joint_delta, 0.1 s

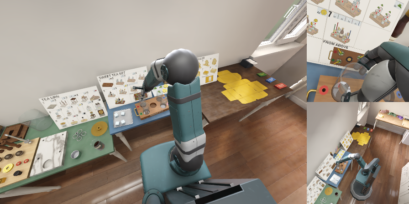R joints -10 25 118 7 30, 567 118 156, -10 29 -95, 95 -24 -17, 52, tips 15 13 124, 21 80 126, 4 79 126. Torso joints 674. Base. Head -13 53. Camera 13 156 798, 59 -14 -80, -23 -97 0

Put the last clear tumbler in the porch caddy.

R500500501498495485t501516498i500489499m500493499
